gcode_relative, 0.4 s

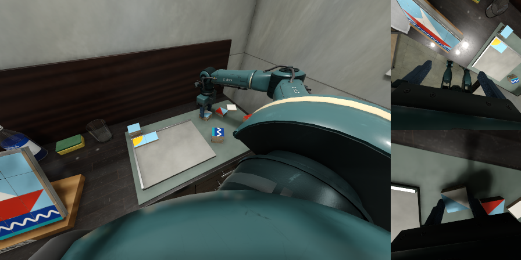R 458 -504 43, 0 0 -100, 11 -99 0, 55. L 462 122 375, 0 0 -100, 1 -100 0, 110. Base. Head -45 46. Camera 86 -56 499, 49 -49 -72, -70 -71 0

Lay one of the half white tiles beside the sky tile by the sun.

T1 G91 G1 X-0.7 Y1.0 Z9.9 A0.0 B0.0 C0.5 S44.2
